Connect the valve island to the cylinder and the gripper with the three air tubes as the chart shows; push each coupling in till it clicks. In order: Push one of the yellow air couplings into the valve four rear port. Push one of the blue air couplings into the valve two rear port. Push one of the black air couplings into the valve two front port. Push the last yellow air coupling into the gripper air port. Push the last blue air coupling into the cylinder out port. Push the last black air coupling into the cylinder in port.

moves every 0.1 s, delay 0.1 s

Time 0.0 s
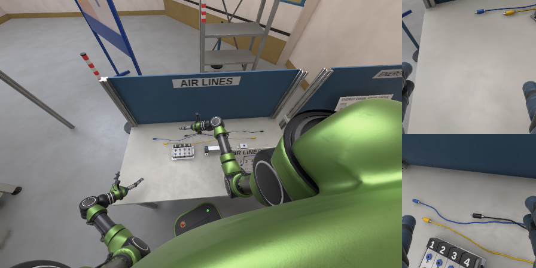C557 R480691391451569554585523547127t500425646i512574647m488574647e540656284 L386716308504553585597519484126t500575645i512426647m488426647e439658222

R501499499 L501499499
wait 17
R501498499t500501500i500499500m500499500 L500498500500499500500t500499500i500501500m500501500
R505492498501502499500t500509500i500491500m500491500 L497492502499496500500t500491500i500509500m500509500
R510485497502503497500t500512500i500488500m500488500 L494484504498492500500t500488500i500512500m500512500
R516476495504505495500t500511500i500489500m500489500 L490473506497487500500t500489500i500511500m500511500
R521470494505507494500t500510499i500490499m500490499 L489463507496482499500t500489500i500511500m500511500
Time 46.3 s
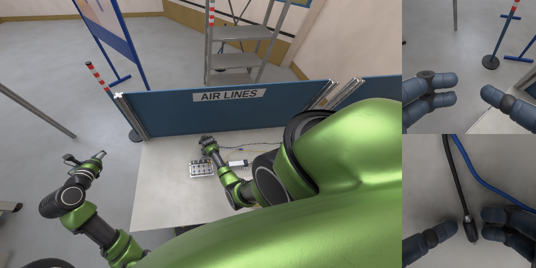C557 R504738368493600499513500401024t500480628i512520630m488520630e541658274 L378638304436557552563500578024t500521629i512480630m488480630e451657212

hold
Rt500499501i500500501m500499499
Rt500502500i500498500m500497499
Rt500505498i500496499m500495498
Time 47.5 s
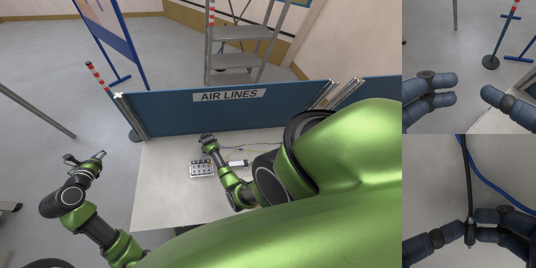C557 R505732368495600500515501401009t500488625i512513628m488513628e542658272 L378638304436557552563500578024t500521629i512480630m488480630e451657212

R505456511511491479500t500503499i500497499m500496499
R504454511513492477500t500502500i500497500m500496499
R501452508513492477500
R496451503513493476500t500504499i500497499m500496499
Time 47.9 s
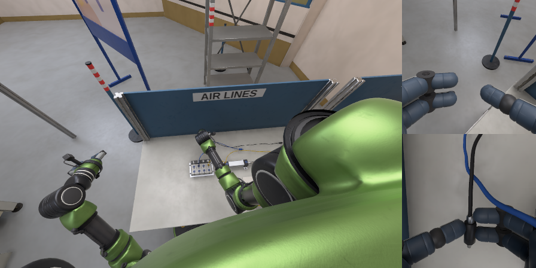C557 R507715373519597515527509404008t500488627i512513629m488513629e541658271 L378638304436557552563500578024t500521629i512480630m488480630e451657212

R488452494511493476500t500504499i500497499
R480454484510493475500t500505498m500495498
R471461473509494476500i500496498
R465469463508494477500t500506497i500495498m500494498
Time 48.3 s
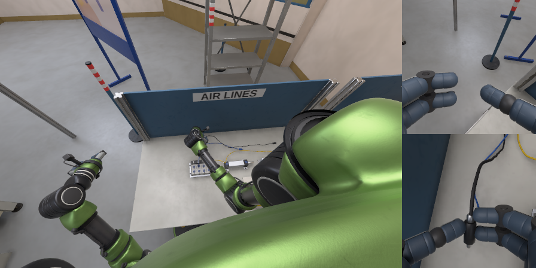C557 R504697372544584531539513409008t500488628i512513630m488512630e540658271 L378638304436557552563500578024t500521629i512480630m488480630e451657212

R464480455506495479500
R466490449505496479500i500495498m500493497
R474502444505497478500t500506497i500495498
R482513442506497476500
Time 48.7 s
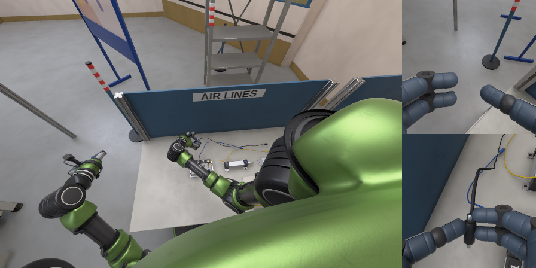C557 R492688358562566542549509413007t500488628i512512630m488512630e538658271 L378638304436557552563500578024t500521629i512480630m488480630e451657212

R495524443506497475500
R506531447506497474500
R516535452507496474500
R522536458508496475500
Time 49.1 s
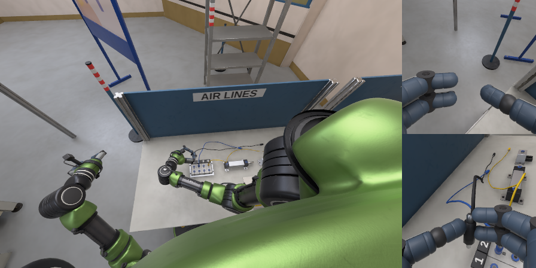C557 R489694338577541550554501416007t500488628i512512630m488512630e536658270 L378638304436557552563500578024t500521629i512480630m488480630e451657212

R524537465509496478500
R522537472508496482500
R515534482506497488500
R509529491
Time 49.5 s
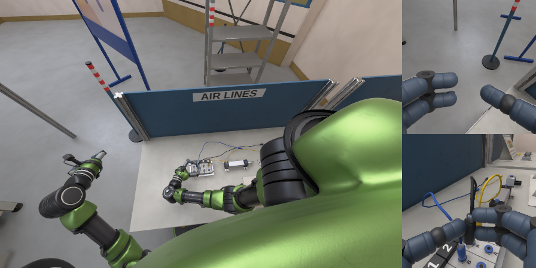C557 R496706325581512557558494419007t500488628i512512630m488512630e536658268 L378638304436557552563500578024t500521629i512480630m488480630e451658212

R504518497
R502508499
Rm500494497
Rt500504498i500497498m500495498
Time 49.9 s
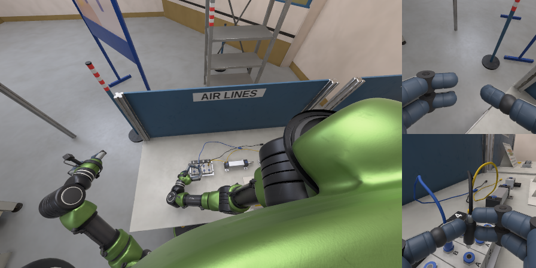C557 R498714323581506559559493419007t500488628i512512630m488512630e531657269 L378638304436557552563500578024t500521629i512480630m488480630e451657212

hold
R501500500499500499500
R500502500499500496500
R499505501498499493500
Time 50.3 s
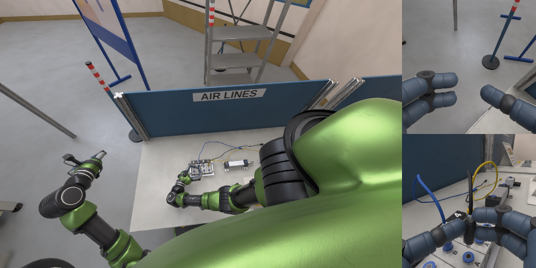C557 R498714323581506558559493419007t500488628i512512630m488512630e531657269 L378638304436557552563500578024t500521629i512480630m488480630e451657212

R499508501498499493500
R499509501498500494500
R500507500
R500503499499500499500
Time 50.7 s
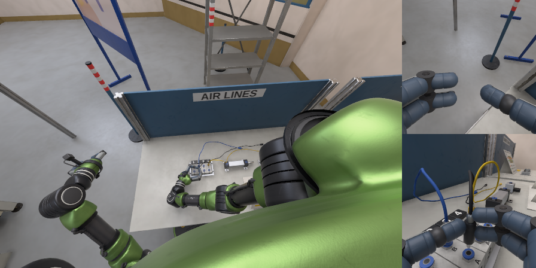C557 R498716324581501559558486420007t500488628i512512630m488512630e527656269 L378638304436557552563500578024t500521629i512480630m488480630e451658212

hold
hold
hold
R502501500t500507496i500494497m500493496
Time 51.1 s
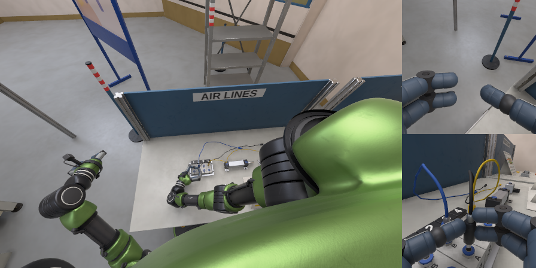C557 R497717324581500559558485420007t500488628i512512630m488512630e525656269 L378638304436557552563500578024t500521629i512480630m488480630e451657212

R503502500t500509495i500493497m500491496
R502503500
R502504499
R501505499t500509495
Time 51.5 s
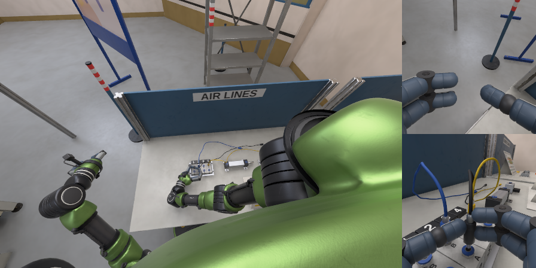C557 R498718324581500559558485420006t500489628i512511630m488512630e525656269 L378638304436557552563500578024t500521629i512480630m488480630e451658212

R500506498i500493496m500491495
R500507499
R501508499t500511493i500491495m500490494
R501509499t500512492i500490495m500489493
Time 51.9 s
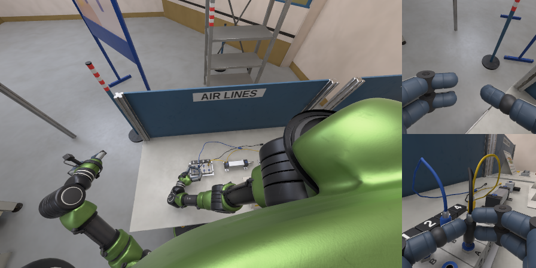C557 R497720324581500559558485420006t500489628i512511629m488512631e522655270 L378638304436557552563500578024t500521629i512480630m488480630e451658212

R501509499t500514491i500489495m500488493
R502508499
R503506500t500511493i500489494
hold
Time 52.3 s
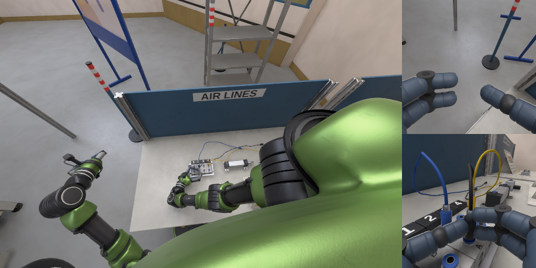C557 R497722324581500559558485420004t500491626i512512630m488512631e519655270 L378638305436557552563500578024t500521629i512480630m488480630e451658213

hold
hold
R503500500
R503499500
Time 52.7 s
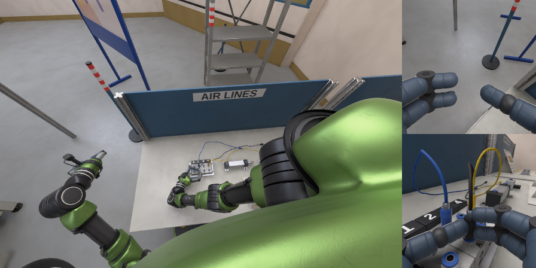C557 R497722324581500559558485420004t500491626i512511630m488512631e519654270 L378638305436557552563500578024t500521629i512480630m488480630e451658213

R503498500
hold
R503501499
R503503499
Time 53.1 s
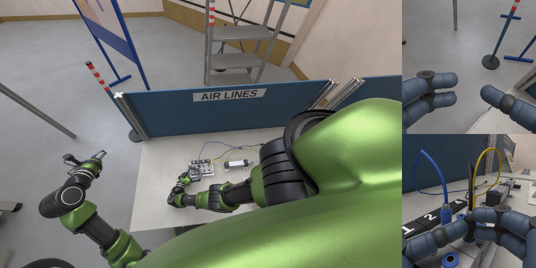C557 R497722323581501559558485420004t500491626i512511630m488512631e520655270 L378638304436557552563500578024t500521629i512480630m488480630e451657212

hold
hold
hold
hold
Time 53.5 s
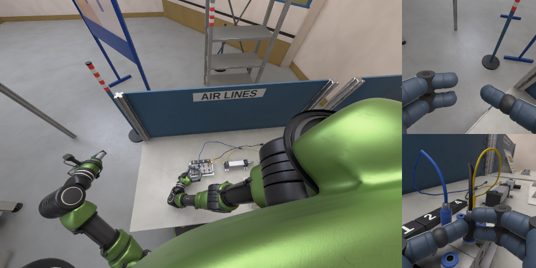C557 R497722324581500559558485420004t500491626i512511630m488511631e519654270 L378638304436557552563500578024t500521629i512480630m488480630e451657212

R503501500t500506497i500494497m500493497
R502500499t500499500i500499500m500499500
R495497494t500498500i500501500m500501500
R488493490t500497500i500503500m500503500
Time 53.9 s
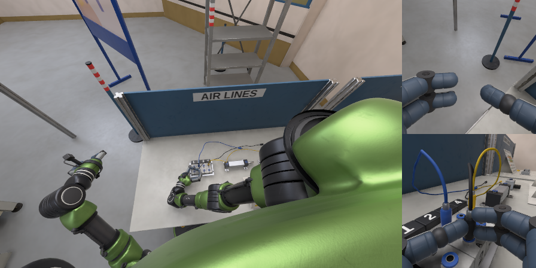C557 R497722323581501559558485420005t500490626i512511630m488512631e519655270 L378638305436557552563500578024t500521629i512480630m488480630e451658212

R483481488t500496500i500505500m500505500
R483470489t500492502i500508500m500508500
R486459496501500504500t500492502
R489452505502500509500t500494502
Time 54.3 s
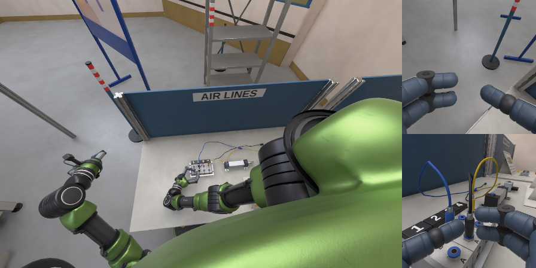C557 R492717320581501559558485420014t500486627i512516630m488516631e520655268 L378638304436557552563500578024t500521629i512480630m488480630e451657212

R491448517504501516500
R493447527506501522500t500498501
R496447532509502524500
R500446533510502524500
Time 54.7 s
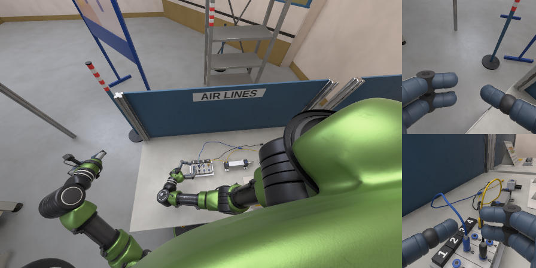C557 R487699324580513558559498419024t500480629i512520630m488520631e532657269 L378638304436557552563500578024t500521629i512480630m488480630e451658212

R505445531510502522500
R510445530510502521500
R515446529510502520500
R519448530510502519500
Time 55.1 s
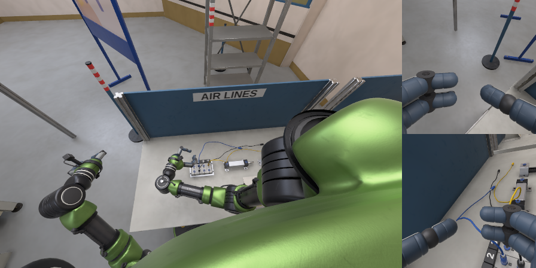C557 R488681336576530558554523419024t500479629i512520630m488520631e539658268 L378638304436557552563500578024t500521629i512480630m488480630e451657212

R522450532509501519500
R524453535507500520500
R525458540506499520500
R527463543505499521500
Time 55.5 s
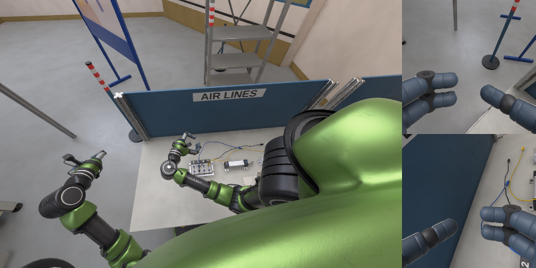C557 R495663347568542560544543421024t500479629i512520630m488520631e544658267 L378638304436557552563500578024t500521629i512480630m488480630e451657212

R529465543506499521500
R531465541507498521500
R532465538508498519500
R532466533509499518500
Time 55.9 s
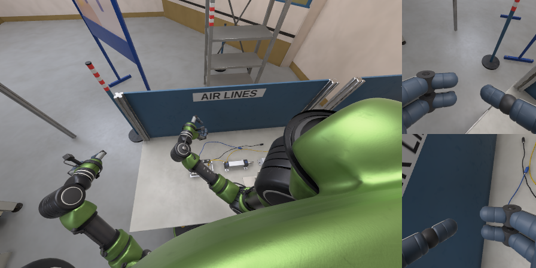C557 R504650363554554564531558424024t500479629i512520630m488520631e545658266 L378638304436557552563500578024t500521629i512480630m488480630e451657212

R529470526508500515500
R523476518507500511500
R514485509
hold
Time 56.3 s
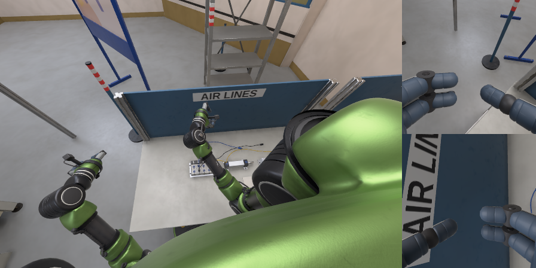C557 R514640373543558569519569430024t500479629i512520630m488520631e545658265 L378638304436557552563500578024t500521629i512480630m488480630e451657212

R502498500
R501500499501500500500
hold
hold
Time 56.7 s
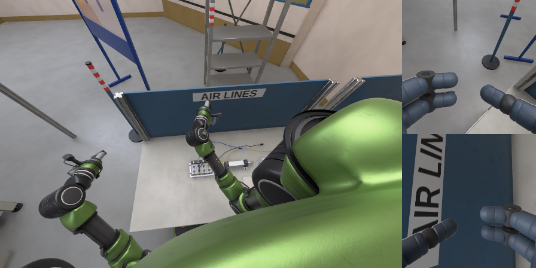C557 R515638374542557570518571432024t500479629i512520630m488520631e545658265 L378638304436557552563500578024t500521629i512480630m488480630e451657212

B500500499
B498497492
B495492479
B491486465
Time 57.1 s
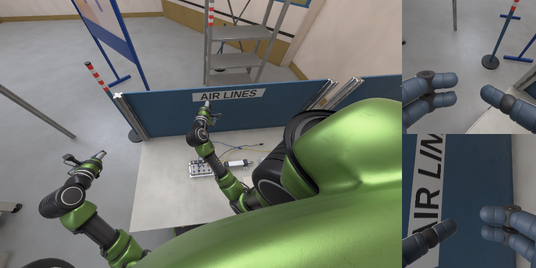C557 R516638374542557571518571432024t500479629i512520630m488520631e546658265 L378638304437557552563500578024t500521629i512480630m488480630e452657212

B488481452
B485477441
B482474434
B481473430
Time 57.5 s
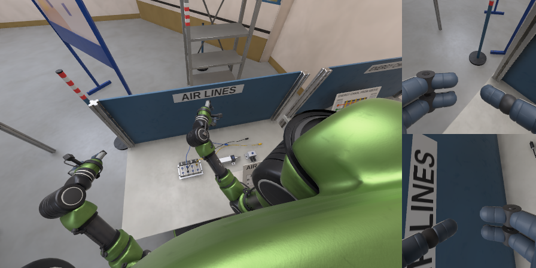C557 R516638374542557571518571432024t500479629i512520630m488520631e547658264 L379638304437557552563500578024t500521629i512480630m488480630e452657212

B481473429
B482475432
B484477438
B487480447
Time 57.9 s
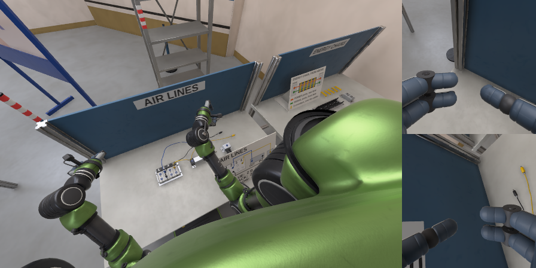C557 R515638374541557571518571432024t500479629i512520630m488520631e545658264 L378638304436557552563500578024t500521629i512480630m488480630e450657212

R498499499 B490484458
B493490472
B497495487
B501498492
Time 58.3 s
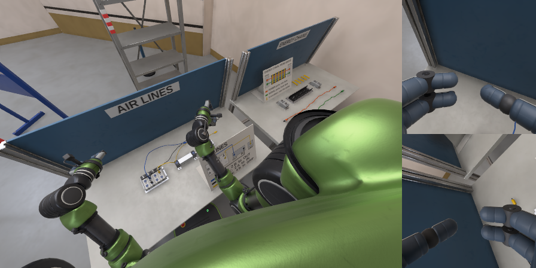C557 R515638374541557571518571432024t500479629i512520630m488520631e544658265 L377638304436557552563500578024t500521629i512480630m488480630e449657212

B506498485
B510496472
B514493460
B517491449
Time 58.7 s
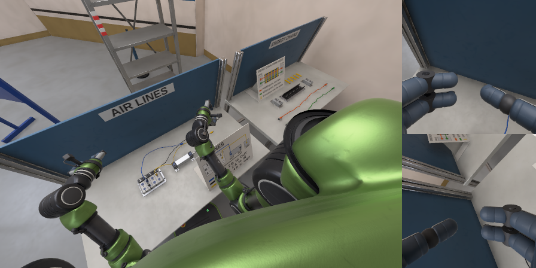C556 R516638375542557571518571432024t500479629i512520630m488520631e546658267 L378638305437557552563499578024t500521629i512480630m488480630e452658214

B520490439
B523489432
B524487428
B525487426
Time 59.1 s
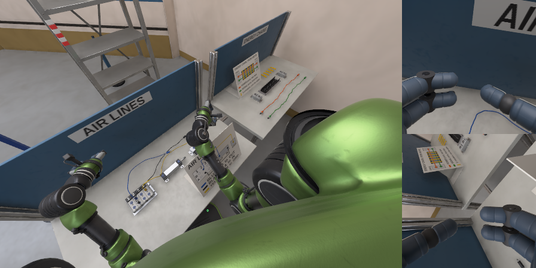C557 R515638375542557571518571432024t500479629i512520630m488520631e545658265 L378638304436557552563500578024t500521629i512480630m488480630e451658212

B524487426
B524488428
B522489433
B520490440
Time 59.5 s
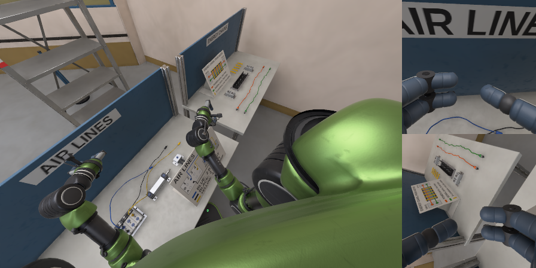C557 R516638374542557571518571432024t500479629i512520630m488520631e546658265 L378638304436557552563500578024t500521629i512480630m488480630e451657212

B517491449
B513493460
B509496472
B505498485
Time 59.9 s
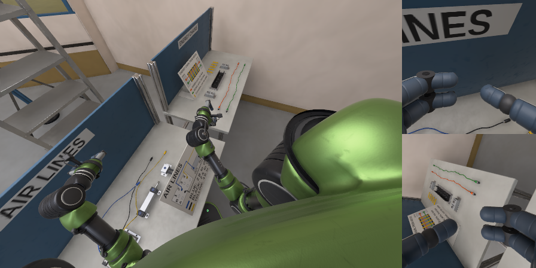C557 R516638374542557571518571432024t500479629i512520630m488520631e546658264 L378638304436557552563500578024t500521629i512480630m488480630e451657211

R499498497
hold
hold
hold
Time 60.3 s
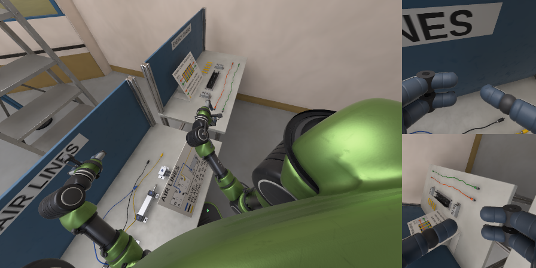C557 R516638374542557571518571432024t500479629i512520630m488520631e546658265 L378638304436557552563500578024t500521629i512480630m488480630e451657212

hold
hold
hold
hold
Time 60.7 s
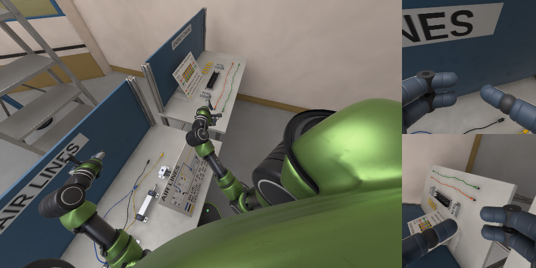C557 R515638375542557571518571432024t500479629i512520630m488520631e545658265 L378638304436557552563500578024t500521629i512480630m488480630e451657212

hold
L501505503497503504500
L502511509494507508500
L503519515491513514500
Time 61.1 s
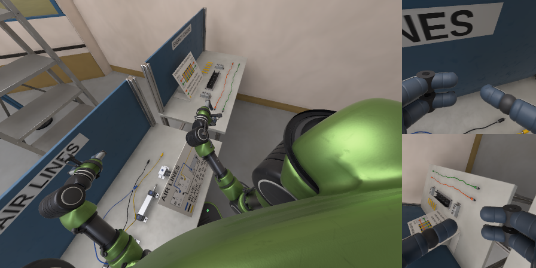C557 R515638375542557571518571432024t500479629i512520630m488520631e546658265 L378639305436557552564501577024t500521629i512480630m488480630e451657212

L505523519489517517500
L508527522487519519500
L510527523487520520500
L512528523488521520500
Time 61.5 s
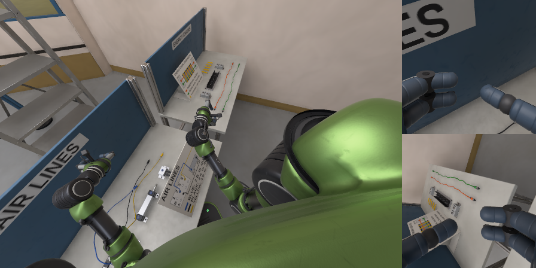C557 R515638375542557571518571432024t500479629i512520630m488520631e546658265 L379646311436552556574524563024t500521629i512480630m488480630e450658212

L514528522488522519500
L515528522488523519500
L516528522489523518500
L517528522489524518500
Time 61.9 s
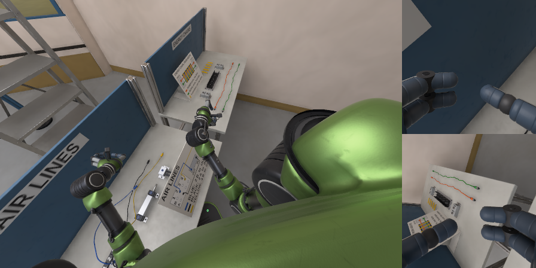C557 R515638374542557571518571432024t500479629i512520630m488520631e546658265 L383657320440546566578551536024t500521629i512480630m488480630e449658213

L518528521490524518500
L519528521490525518500
L520528520490525518500
L520528519491525517500
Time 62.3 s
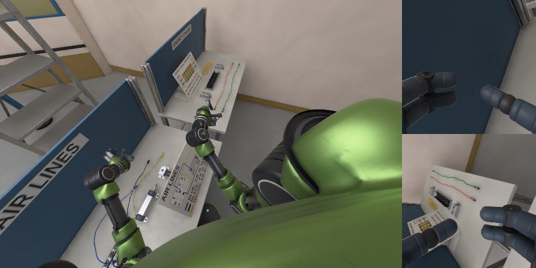C557 R515638374542557571518571432024t500479629i512520630m488520631e546658265 L390667329451542576570571506024t500521629i512480630m488480630e447658215

L520528518491525517500
L519528516491525517500
L519527516491525517500
L517526515491525517500
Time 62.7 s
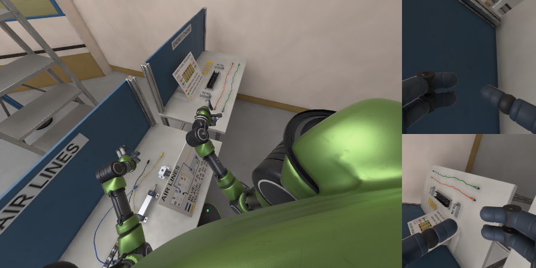C557 R515638374542557571518571432024t500479629i512520630m488520631e546658265 L397677336467543584551583477024t500521629i512480630m488480630e445658218

L515525515491525517500
L512525515491525517500
L511523515491525517500
L510523515491525517500
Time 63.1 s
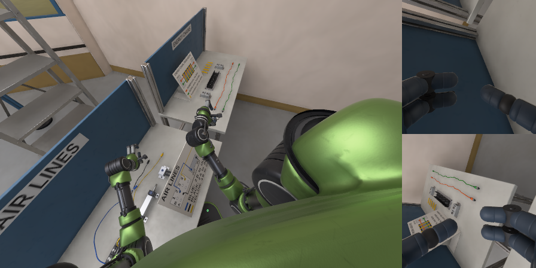C557 R515638374542557571518571432024t500479629i512520630m488520631e546658265 L403687342485547587522587456024t500521629i512480630m488480630e443658223

L511522514491525518500
L512522513491525517500
L512522511491525517500
L513521510491525516500
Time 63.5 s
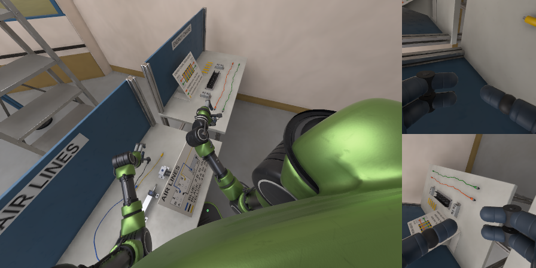C557 R515638374542557571518571432024t500479629i512520630m488520631e546658265 L407696347501555583487583445024t500521629i512480630m488480630e440657230

L513521509490525516500
L513520508490525516500
L513519507490526516500
L513519505490526516500
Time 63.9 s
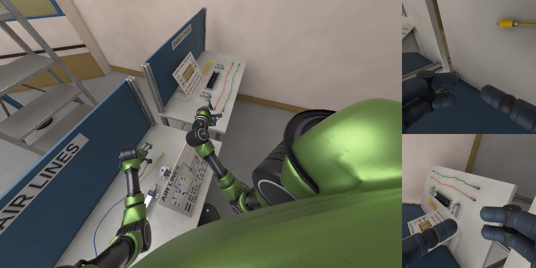C557 R515638374542557571518571432024t500479629i512520630m488520631e546658265 L412704351514566574454570446024t500521629i512480630m488480630e439656237

L513518505489525516500
L513517504489525516500
L512515503489525515500
L512514503489525515500
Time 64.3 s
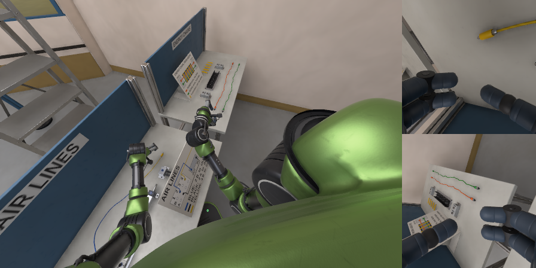C557 R515638374542557571518571432024t500479629i512520630m488520631e546658265 L416711353521579558426552457024t500521629i512480630m488480630e438654244

L511513502489525515500
L511512502488525515500
L510510501488525515500
L509508501488525516500
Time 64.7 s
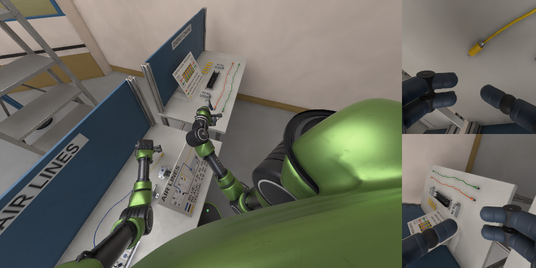C557 R515638374542557571518571432024t500479629i512520630m488520631e546658264 L420717353521590539408531478024t500521629i512480630m488480630e439652250

L509507501488525516500
L508505501488525515500
L507503501489523514500
L505502500490519512500
